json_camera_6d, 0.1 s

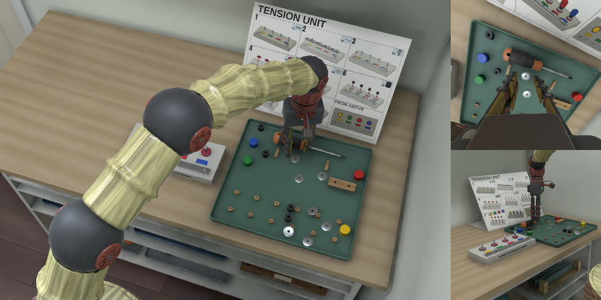R 191 -10 1322, 2 56 83, 100 -7 2, 37. Camera 1153, -3 -56 -83
{"arm": {"position": [0.191, -0.010, 1.322], "rotation": [-0.072, -0.824, 0.562, 0.997, -0.074, 0.020], "gripper": 0.037}}

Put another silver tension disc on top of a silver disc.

{"arm": {"position": [0.191, 0.001, 1.336], "rotation": [-0.072, -0.824, 0.563, 0.997, -0.073, 0.021], "gripper": 0.037}}
